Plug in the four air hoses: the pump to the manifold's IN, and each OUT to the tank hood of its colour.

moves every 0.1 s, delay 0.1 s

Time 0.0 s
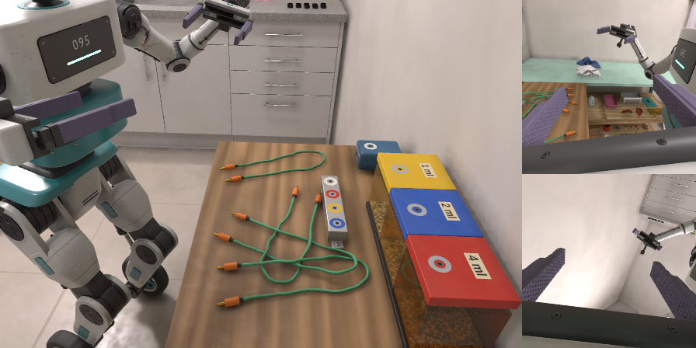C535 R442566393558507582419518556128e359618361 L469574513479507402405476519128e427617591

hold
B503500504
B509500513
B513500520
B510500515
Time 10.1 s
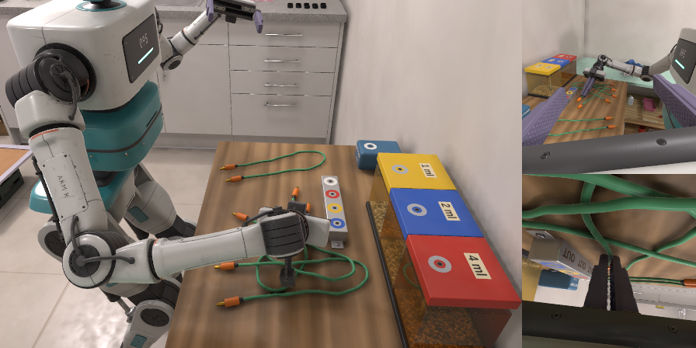C535 R526647417523557579404500528005e437621362 L484573535511507401404476487128e420617596

hold
hold
hold
R500499500
R500493501
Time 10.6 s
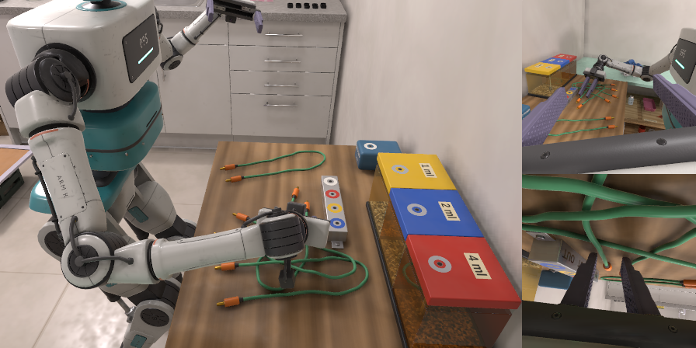C535 R526647417523557579404500528036e437621362 L484574535511507401404476487128e420617596

R501486503
R503482507
R504483511
R505488513
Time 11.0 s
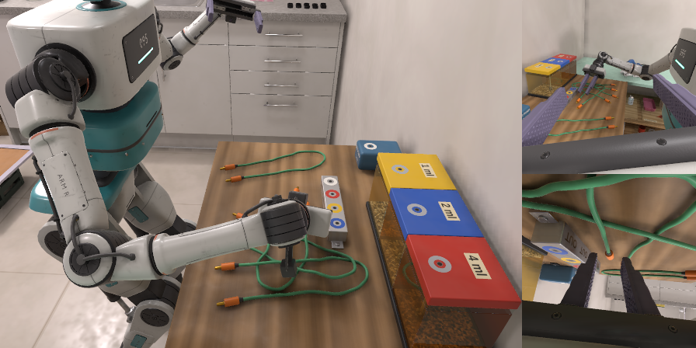C535 R527640420523558578404500528036e439619362 L484574535511507401404476487128e420617596

R505493512
R503497507
hold
hold
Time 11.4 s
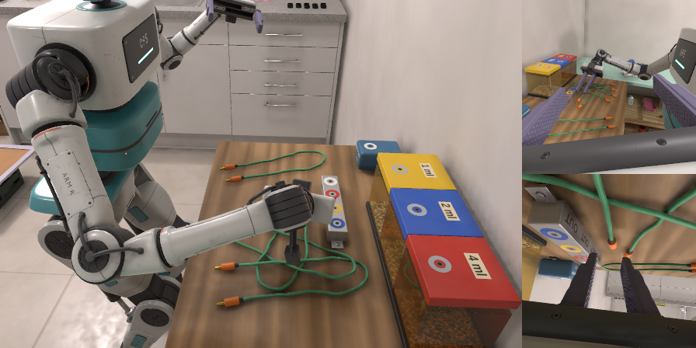C535 R529638423523558579404500528036e441619363 L484574535511507401404476487128e420617596

R501502504500495500490
R502505509500490500500
R502510510500488500500
R500513509500489500500
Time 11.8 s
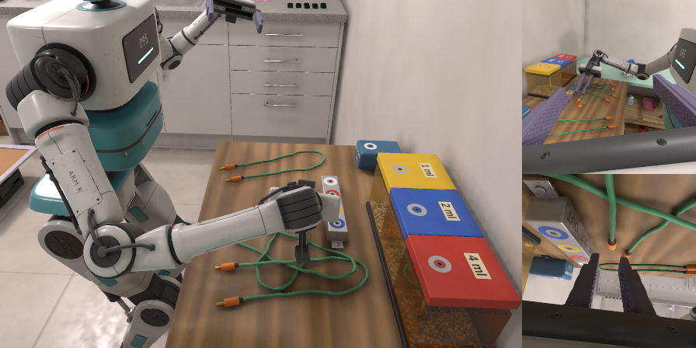C535 R529641426513557581401500516026e447618366 L484574535511507401404476487128e420617596

R500515508500493500500
R500516507
R500513505
R500508503
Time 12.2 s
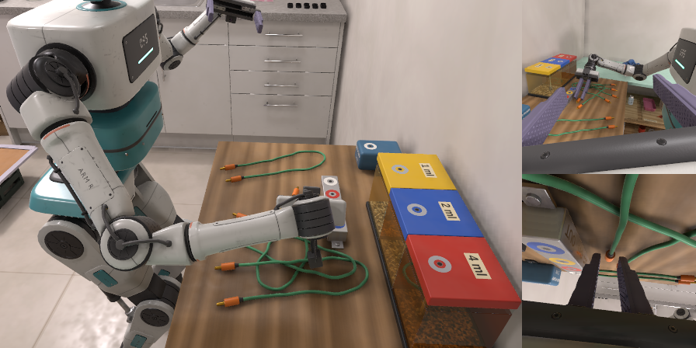C535 R529647429508557582400500510026e450619370 L484574535511507401404476487128e420617596

R501504502
hold
hold
R500502500500500500474
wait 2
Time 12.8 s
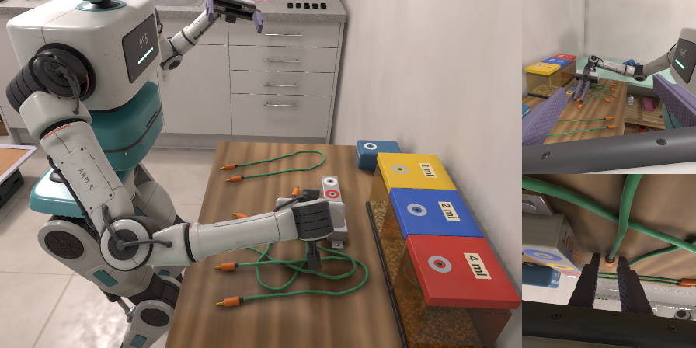C535 R529647429508557582400500510026e450619370 L484574535511507401404476487128e420617596

hold
hold
hold
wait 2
R501491500
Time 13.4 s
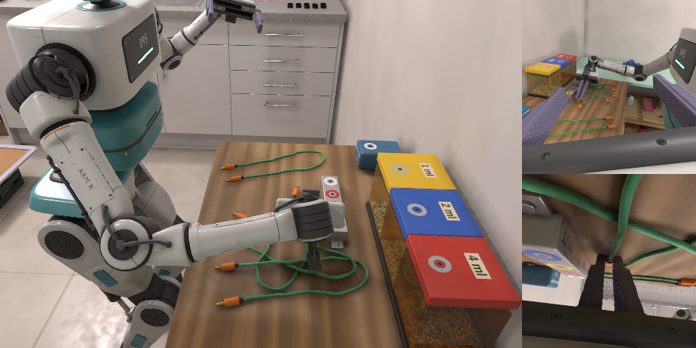C535 R529647429508557582400500510012e450619370 L484573535511507401404476487128e420617596

R502479499499500499500
R503469497496498493500
R504467494493495486500
R505472493490492481500
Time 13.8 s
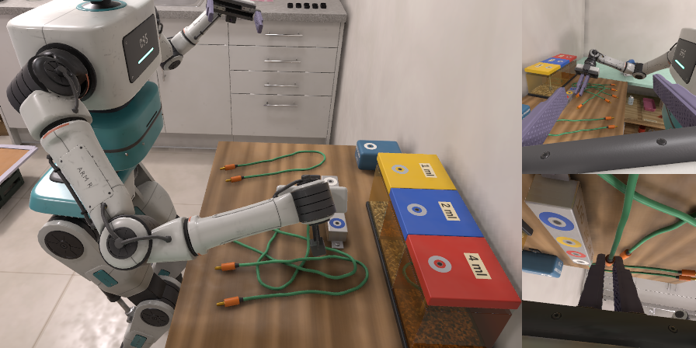C535 R531636428512561579401511506012e451615367 L484573535511507401404476488128e420617596

R506480492488490478500
R506485492486488477500e501493495
R506487492485488477500
R506489492484488478500
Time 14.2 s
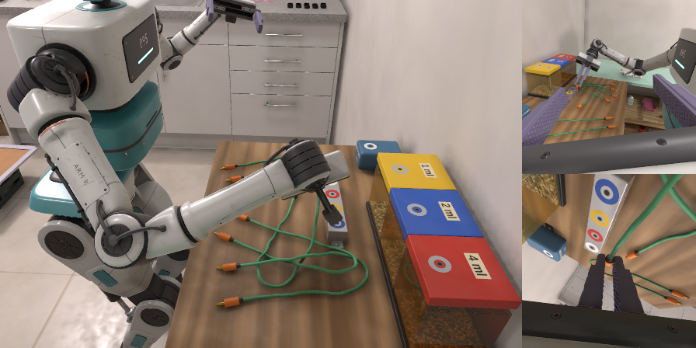C535 R533629424522570568411543484012e451611364 L484574535511507401404476487128e420617596

R506491491483487479500
R507492490483487481500
R507493490482486482500
R506494490481486482500
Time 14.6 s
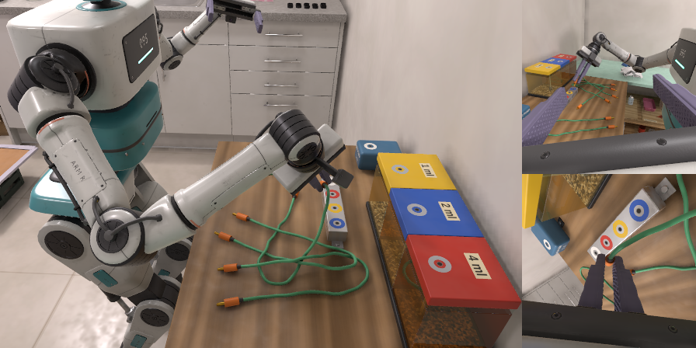C535 R536625420534579552437560450012e452607361 L484574535511507401404476487128e420617596

R506495490481485483500
R506497490480485484500
R506498490479485485500
R506499490479485486500
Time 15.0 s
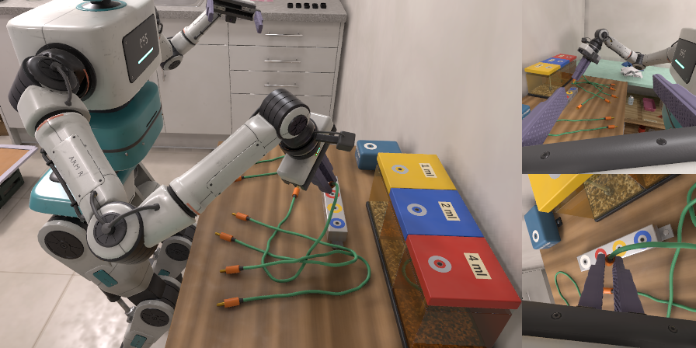C535 R539623416542583538462554425012e452603359 L484574535511507401404476487128e420617596

R505501491479484488500
R505502491478484489500
R505503491477485490500
R504504492478485491500e503497501
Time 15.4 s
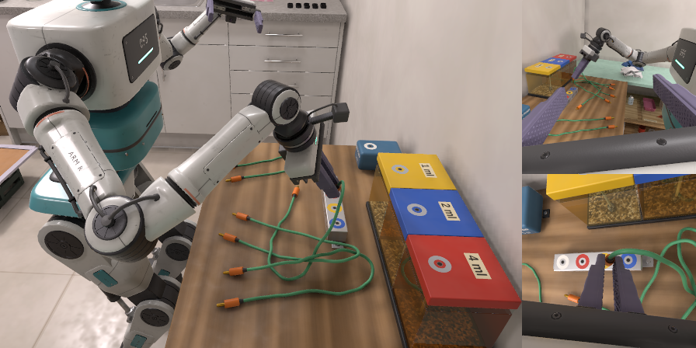C535 R541624412550584520491529405012e453600358 L484574535511507401404476487128e420617596

R504507493480486493500
R503512494483488495500
R503515495486491496500
R502517497492495498500
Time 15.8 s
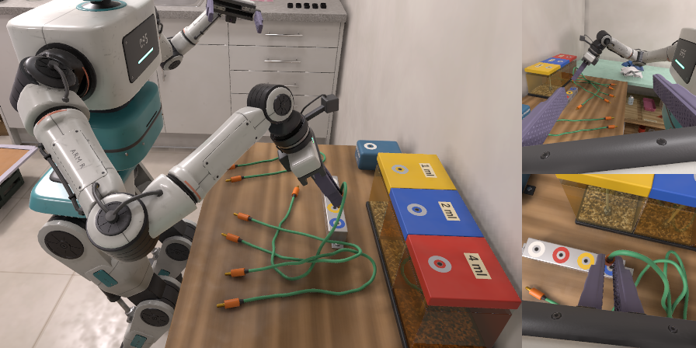C535 R543629409555583508510502401012e453600358 L484574535511507401404476487128e420617596

R500517499
R500511499
hold
hold
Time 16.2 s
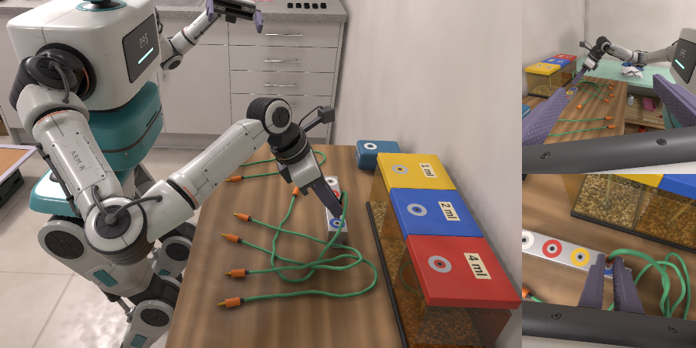C535 R543634409555583507512500401012e452601358 L484573535511507401404476487128e420617596

hold
R499502500499499501500
R499505500498497502500
R500507500
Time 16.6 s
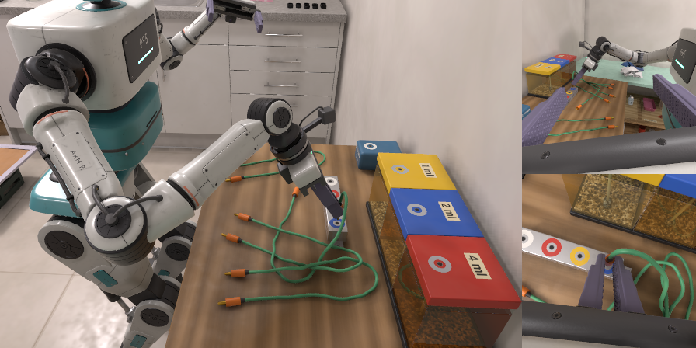C535 R542635409553584507514499401012e452601358 L484574535511507401404476487128e420617596

R501506500
R500506500
R500506500
R499508499500500501500
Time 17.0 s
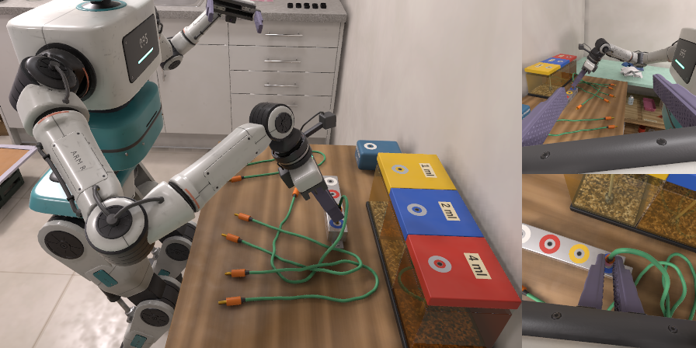C535 R543637409553584506514499401012e452602358 L484574535511507401404476487128e420617596

R499509500
R499509500499500502500
hold
hold
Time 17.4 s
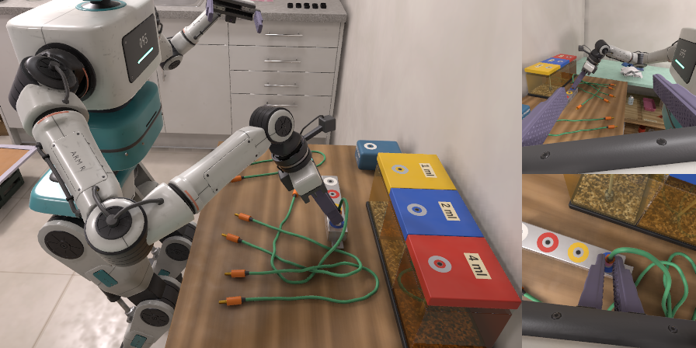C535 R543639409553585506514498401012e452602358 L484574535511507401404476487128e420617596

R498509500
R498512500500500502500
R497515500500500504500
R497518500
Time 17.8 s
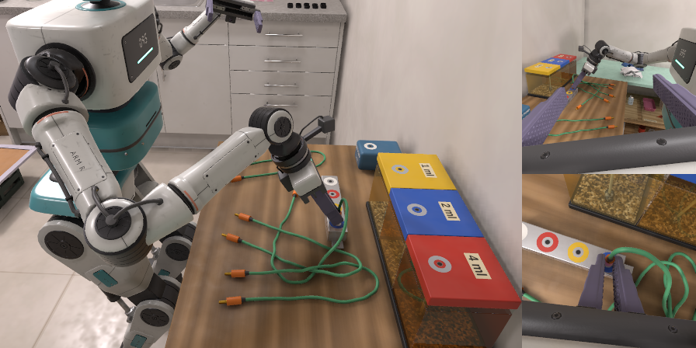C535 R543639409553585506514498401012e451602358 L484573535511507401404476487128e420617596

R496518500
hold
hold
hold
R498510500500500503500
